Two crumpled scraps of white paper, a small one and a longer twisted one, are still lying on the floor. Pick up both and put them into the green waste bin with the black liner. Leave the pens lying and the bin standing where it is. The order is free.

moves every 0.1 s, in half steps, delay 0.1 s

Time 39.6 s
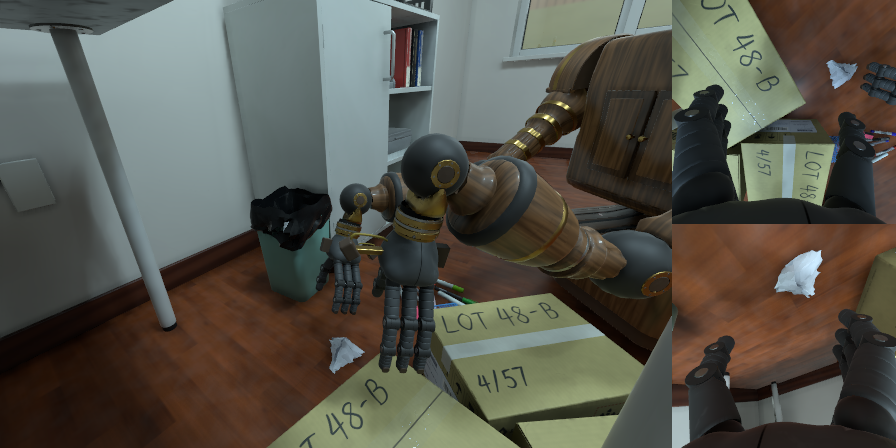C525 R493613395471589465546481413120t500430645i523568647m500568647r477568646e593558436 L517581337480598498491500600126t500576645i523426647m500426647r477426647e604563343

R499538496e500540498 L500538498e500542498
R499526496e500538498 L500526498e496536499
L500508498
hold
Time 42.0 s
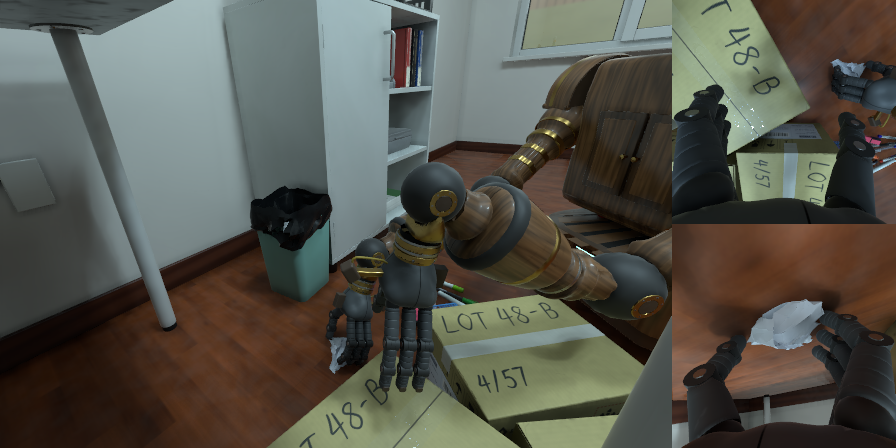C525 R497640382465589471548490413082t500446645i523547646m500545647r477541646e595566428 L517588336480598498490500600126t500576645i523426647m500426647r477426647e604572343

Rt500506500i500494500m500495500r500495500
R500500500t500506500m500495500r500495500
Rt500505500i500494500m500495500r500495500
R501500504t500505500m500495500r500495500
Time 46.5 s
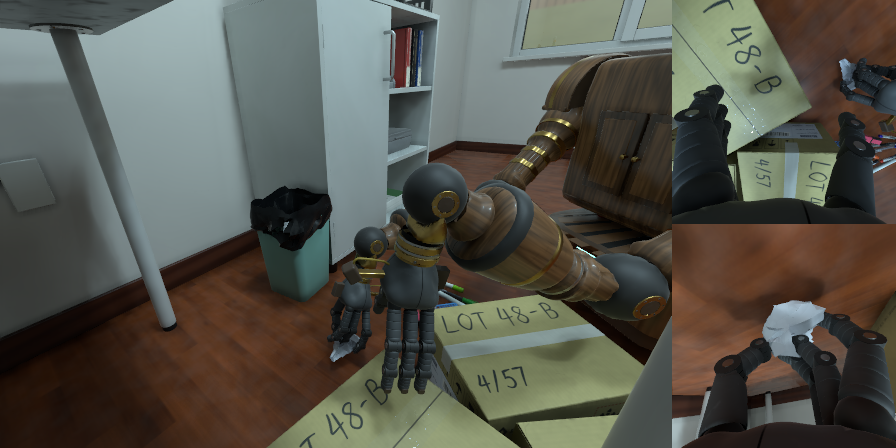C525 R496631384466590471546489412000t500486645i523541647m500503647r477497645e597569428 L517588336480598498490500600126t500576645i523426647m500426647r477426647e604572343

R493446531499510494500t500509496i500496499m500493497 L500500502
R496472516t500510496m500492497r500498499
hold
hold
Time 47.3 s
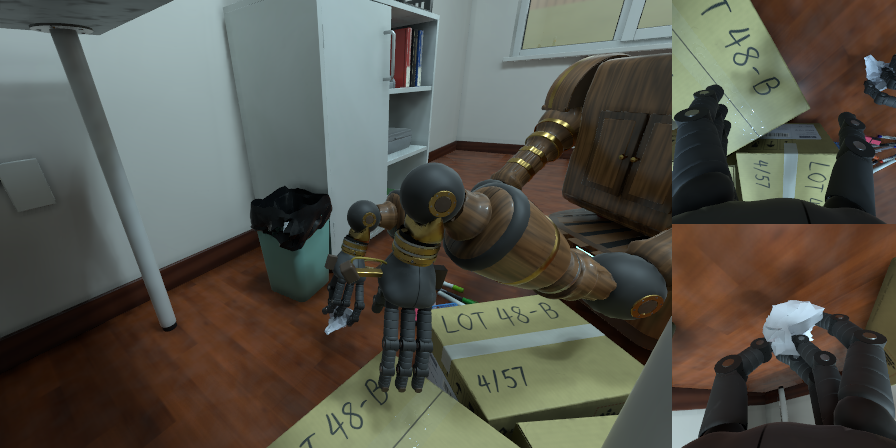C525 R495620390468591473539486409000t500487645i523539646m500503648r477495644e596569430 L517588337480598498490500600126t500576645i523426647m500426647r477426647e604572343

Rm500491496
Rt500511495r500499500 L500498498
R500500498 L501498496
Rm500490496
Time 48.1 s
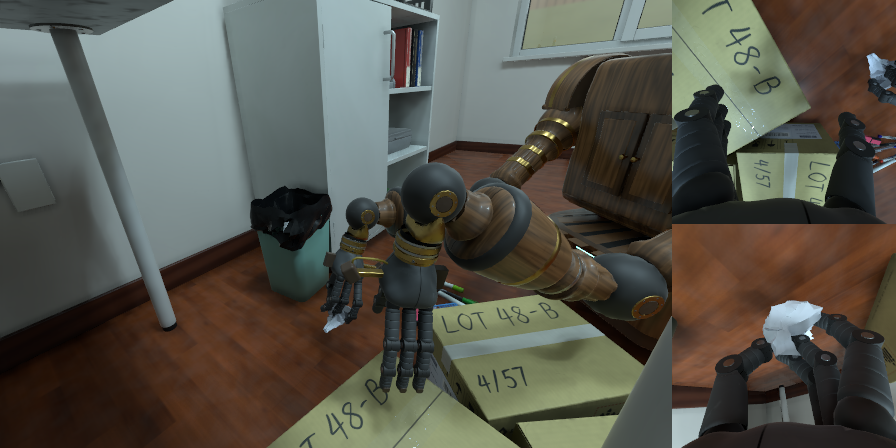C525 R493617391468591473539486409000t500487645i523537647m500503648r477494644e595568431 L517588336480598498490500600126t500576645i523426647m500426647r477426647e604572343

R460418538502504499500
R461408542502506499500 L500498502
R468406542502506499500
R474402539508512500500
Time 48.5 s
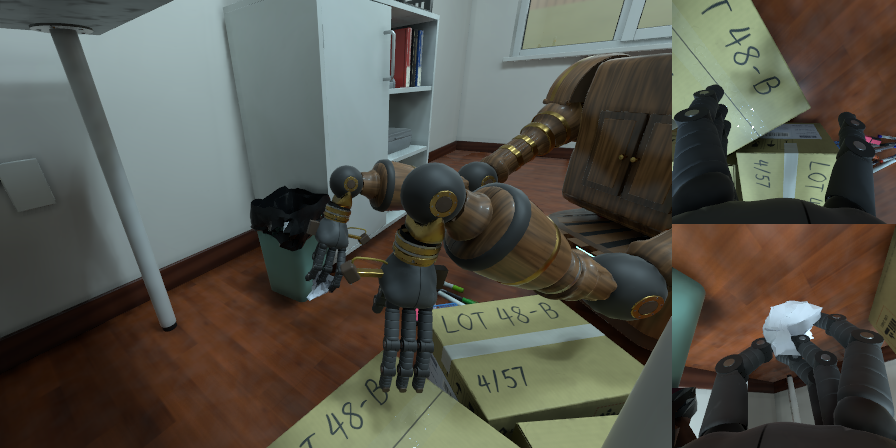C525 R484599400468591475535487407000t500487645i523536647m500504648r477494644e587558434 L517588337480598498490500600126t500576645i523426647m500426647r477426647e604572343

R482402535514520503500
R490400535515524506500
R495402538514524503500r500499499 L498500500
R495404546514524503500 L498500501
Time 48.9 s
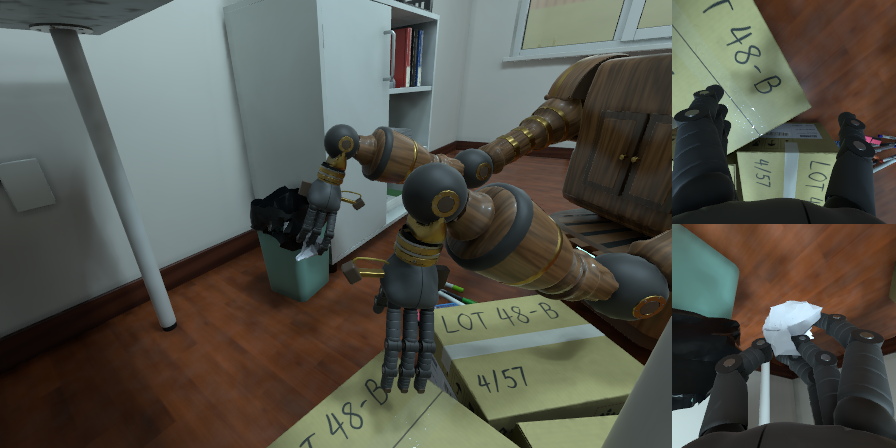C525 R481578408463592489521497402000t500488645i523536647m500504648r477494644e583550434 L517588336480598498490500600126t500576645i523426647m500426647r477426647e604572343

R489410555515524506500
R482426568515520506500 L500498502
R477440579513518505500
R471458590511516507500
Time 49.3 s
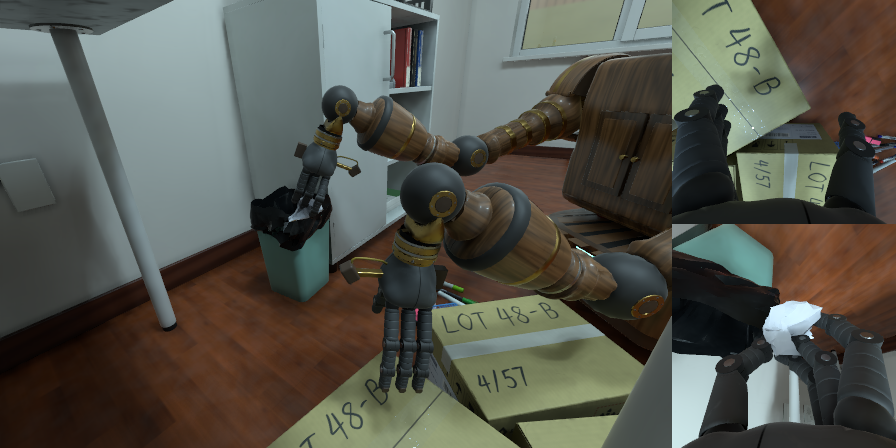C525 R478560421459591505505507400000t500488645i523536647m500504648r477493643e579542436 L517588336480598498490500600126t500576645i523426647m500426647r477426647e604572343

R464474592510514509500
R459496589512514509500
R459510587510512511500 L500500498
R461540571506508508500 L500500498
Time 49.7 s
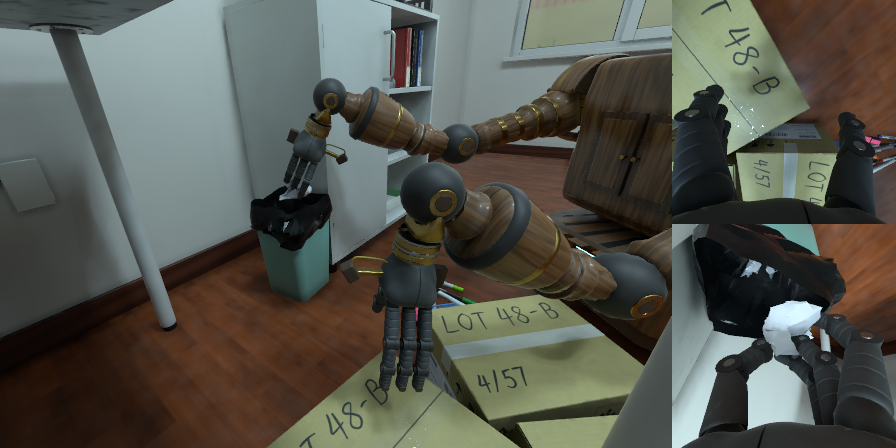C525 R470556442455588517493515401000t500488645i523536647m500504648r477493643e576536444 L517588337480598498490500600126t500576645i523426647m500426647r477426647e604572343

R465570551505504505500
R475572527
R485558511
R495530505500502500500 L500498502
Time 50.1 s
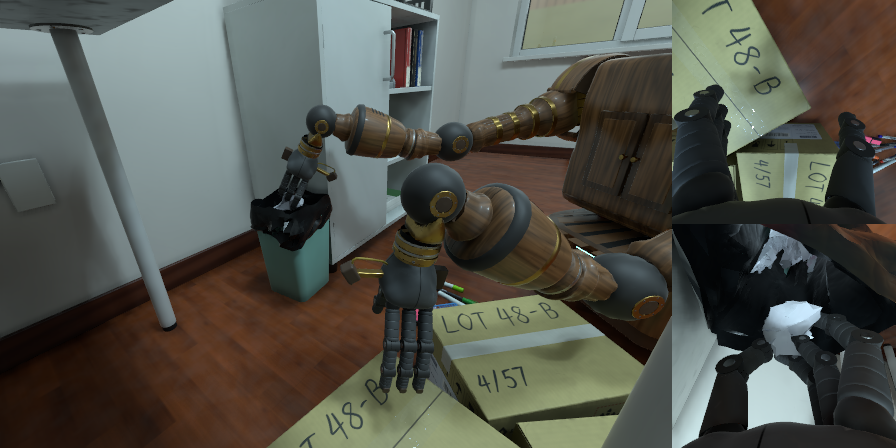C525 R463569452453586521490518402000t500488645i523536647m500504648r477493643e574535449 L517588336480598498490500600126t500576645i523426647m500426647r477426647e604572343

hold
R500500500
hold
hold
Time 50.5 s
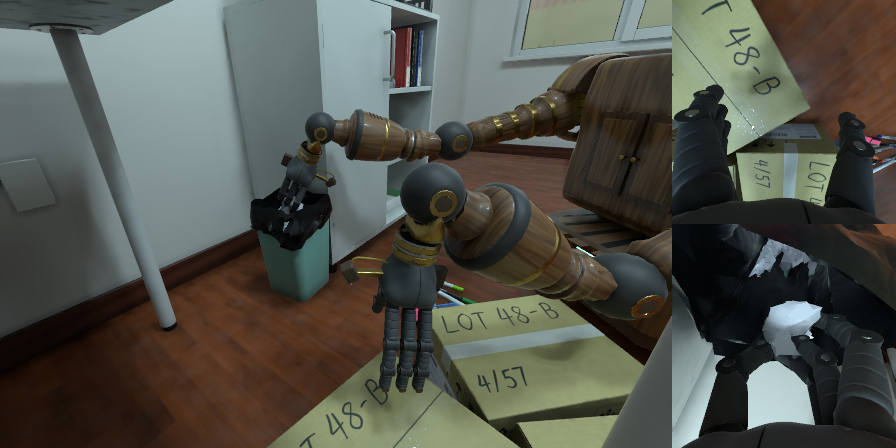C525 R463572452453586521489518402000t500488645i523536647m500504648r477493643e574535450 L517588336480598498490500600126t500576645i523426647m500426647r477426647e604572343

Rr500501501
Rt500503497i500499499m500500498r500511503
Rt500484501i500503500m500521501r500527505
Rt500470501i500506500m500535500r500545503
Rt500468501i500506500m500533500
Rt500477500i500504500m500527498
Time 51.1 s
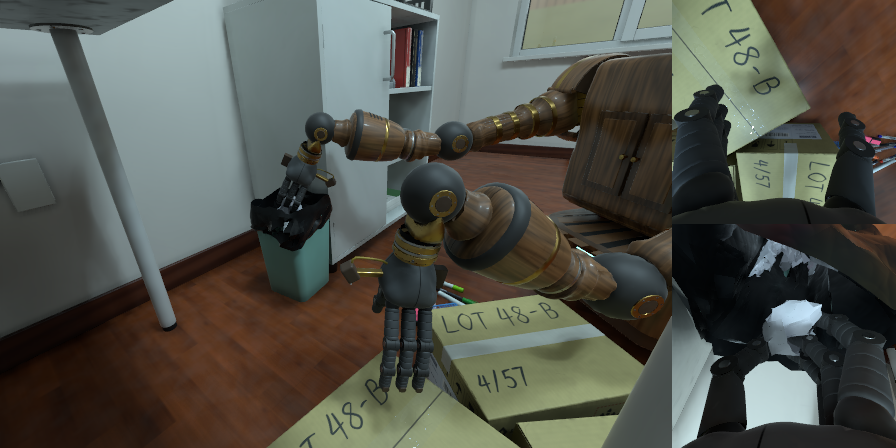C525 R463572452453586521489518402022t500478645i523540647m500517648r477516648e574535449 L517588336480598498490500600126t500576645i523426647m500426647r477426647e604572343

Ri500502500m500524496r500513499
Ri500501500m500519496
Rm500515496
Ri500499500m500508498
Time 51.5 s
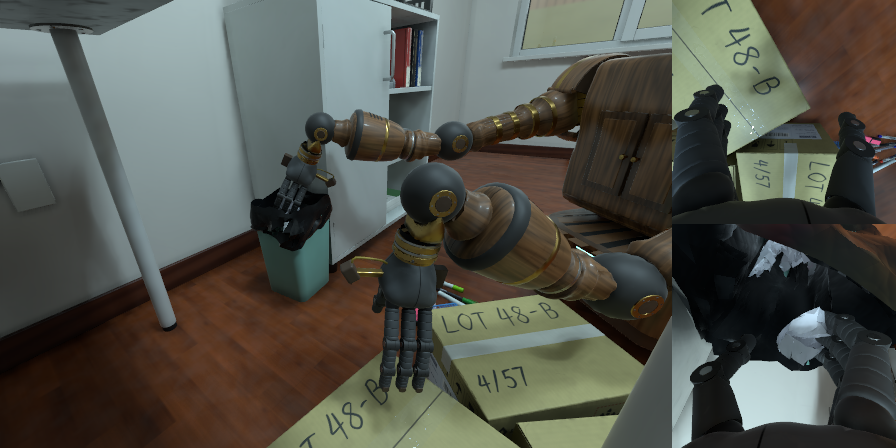C525 R463572452453586521489518402073t500456645i523545647m500547645r477541647e574535449 L517588336480598498490500600126t500576645i523426647m500426647r477426647e604572343

Ri500498500m500503500
Rm500497502
Rm500491503
Rm500490503
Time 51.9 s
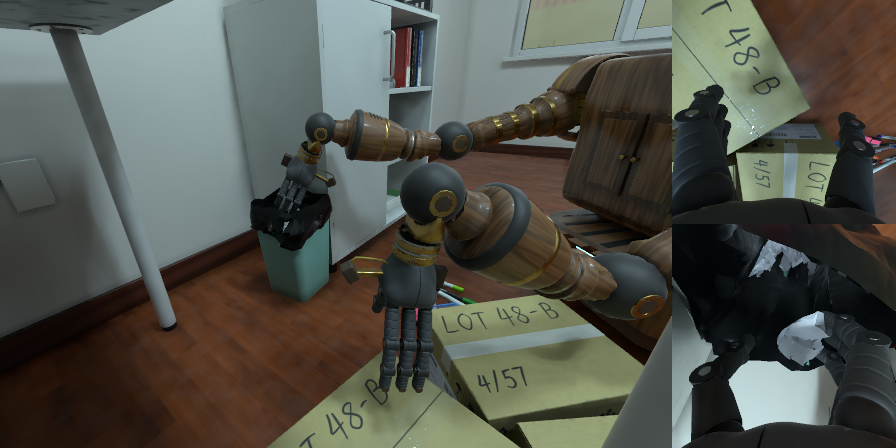C525 R463572452453586521489518402081t500456645i523544647m500554644r477543647e574535449 L517588336480598498490500600126t500576645i523426647m500426647r477426647e604572343

Rm500492502
hold
hold
Rm500499500
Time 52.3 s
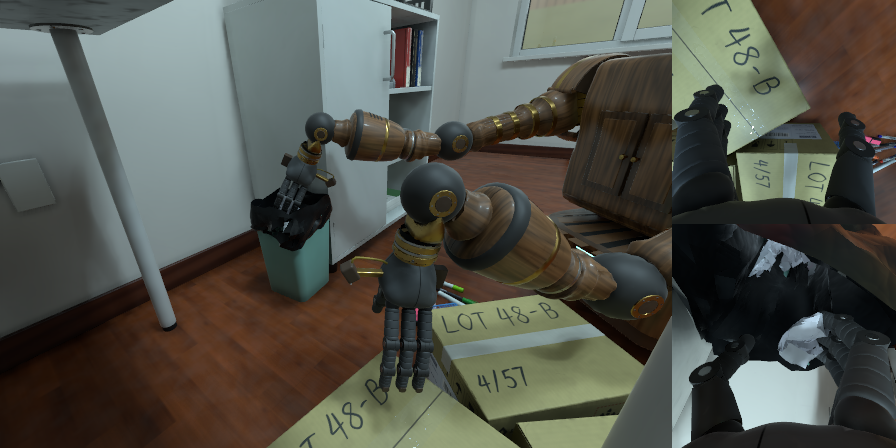C525 R463572452453586521489518402071t500455645i523543647m500544647r477543647e574535449 L517588336480598498490500600126t500576645i523426647m500426647r477426647e604572343

R500498502
hold
R500498500
hold
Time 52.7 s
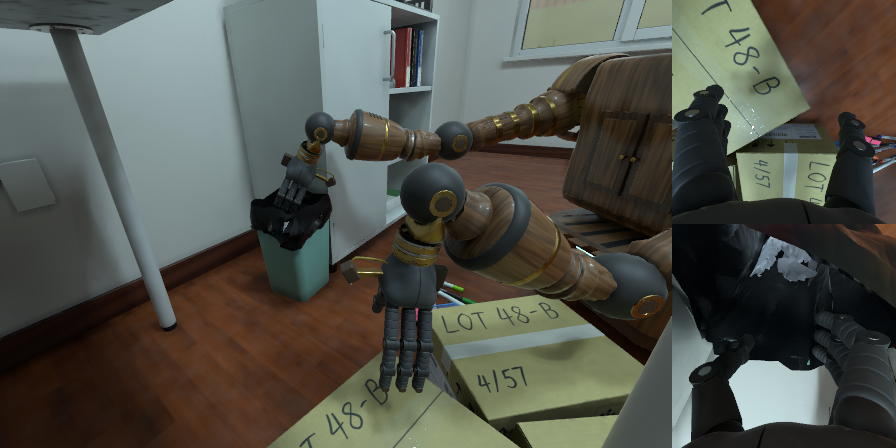C525 R463572452453586521489518402071t500455645i523543647m500543647r477543647e574535450 L517588336480598498490500600126t500576645i523426647m500426647r477426647e604572343

hold
hold
hold
hold
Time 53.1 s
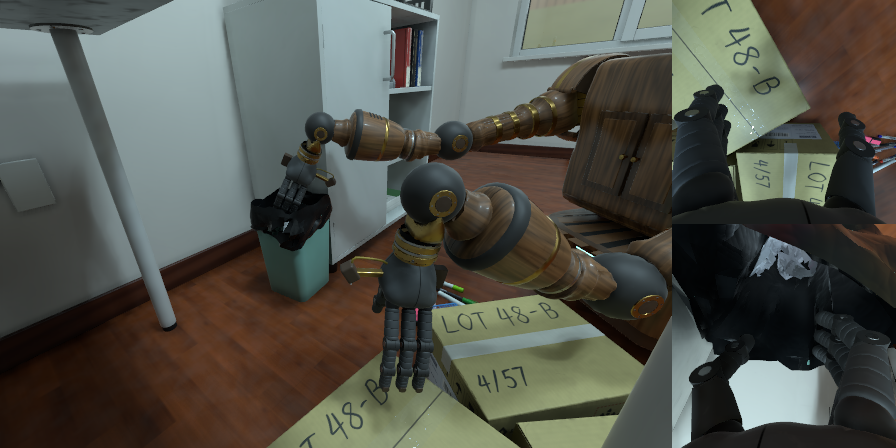C525 R463572452453586521489518402071t500455645i523543647m500543647r477543647e574535450 L517588336480598498490500600126t500576645i523426647m500426647r477426647e604572343

R505472497t500492500i500508500m500508500r500508500
R512442494t500490500i500510500m500510500r500510500
R517420488
R523414481i500504500
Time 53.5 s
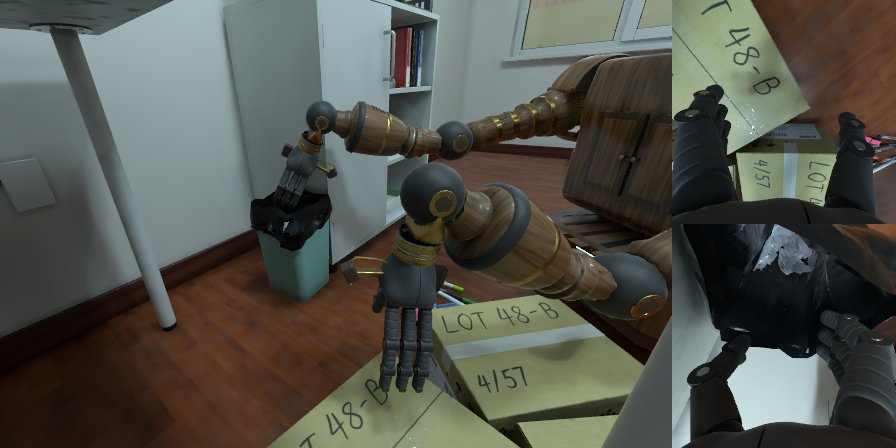C525 R464564451453586521489518402084t500449645i523550647m500550647r477550647e574535449 L517588336480598498490500600126t500576645i523426647m500426647r477426647e604572343

R531412466
R533420456
R528440459500500500500
R521458470
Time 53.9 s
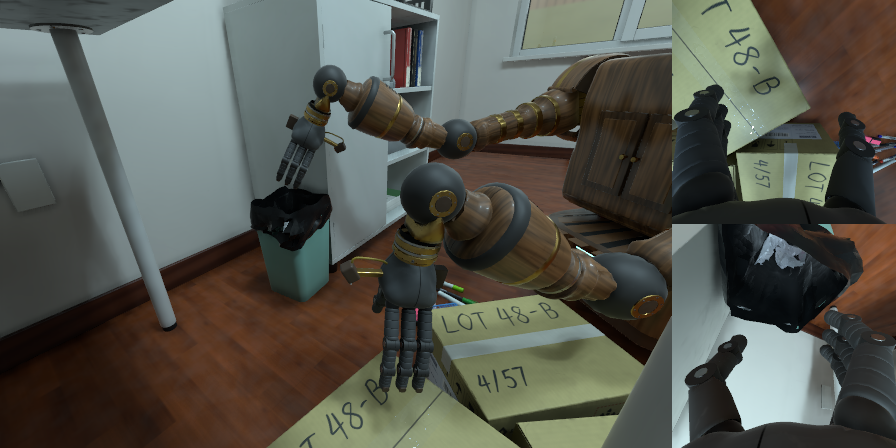C525 R471546443453586521489518402090t500446645i523553647m500553647r477552647e575533445 L517588336480598498490500600126t500576645i523426647m500426647r477426647e604572343

R512478484
hold
hold
hold
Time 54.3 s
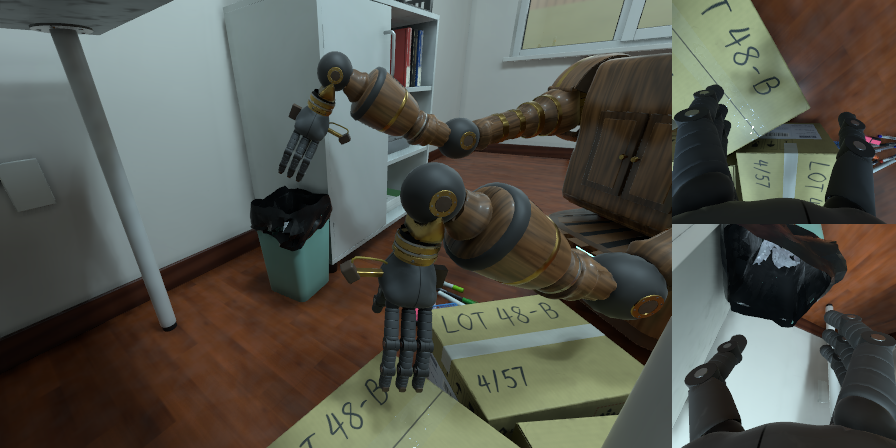C525 R473542440453586521489518402090t500446645i523553647m500553647r477552647e575532442 L517588337480598498490500600126t500576645i523426647m500426647r477426647e604572343

hold
hold
hold
hold
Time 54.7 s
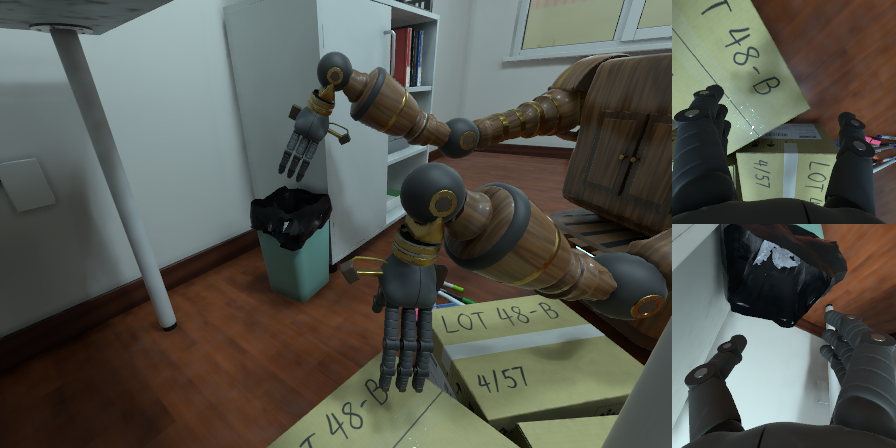C525 R473542441453586521489518402090t500446645i523553647m500553647r477552647e575532442 L517588337480598498490500600126t500576645i523426647m500426647r477426647e604572343

hold
hold
hold
hold
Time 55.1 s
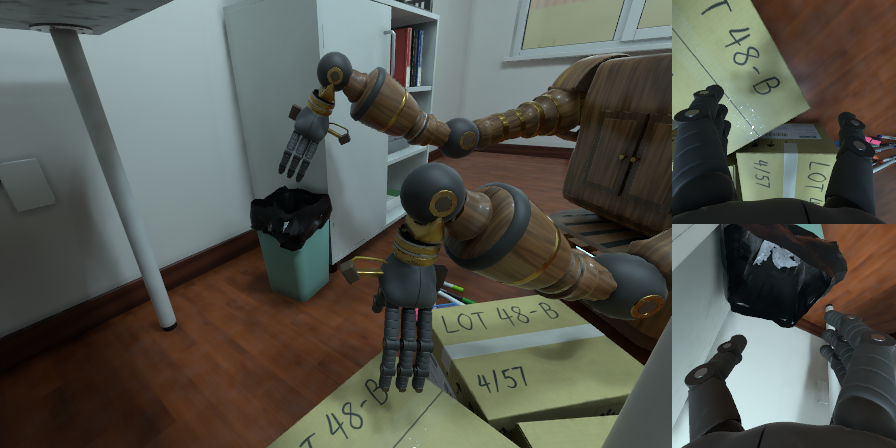C525 R473542441453586521489518402090t500446645i523553647m500553647r477552647e575532442 L517588336480598498490500600126t500576645i523426647m500426647r477426647e604572343

done
